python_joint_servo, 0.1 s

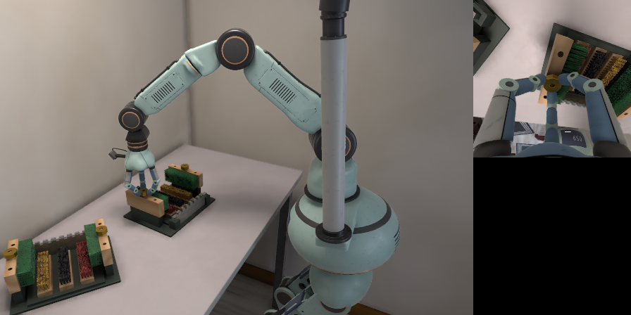R joints -24 36 87 -5 51 135, 497 229 126, 0 -1 -100, -30 -95 1, 22, tips 0 -19 145, 17 10 145, -17 9 146. Torso joints 276. Base. Camera -184 966 714, 39 -81 -44, -90 -44 2
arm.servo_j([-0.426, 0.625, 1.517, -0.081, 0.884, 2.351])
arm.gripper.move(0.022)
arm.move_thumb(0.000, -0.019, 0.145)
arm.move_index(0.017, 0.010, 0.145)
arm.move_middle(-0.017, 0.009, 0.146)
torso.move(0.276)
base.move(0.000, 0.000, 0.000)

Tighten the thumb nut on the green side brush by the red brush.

arm.servo_j([-0.426, 0.623, 1.518, -0.084, 0.881, 2.818])
arm.gripper.move(0.007)
arm.move_thumb(0.000, -0.001, 0.135)
arm.move_index(-0.008, -0.004, 0.129)
arm.move_middle(0.008, -0.003, 0.130)
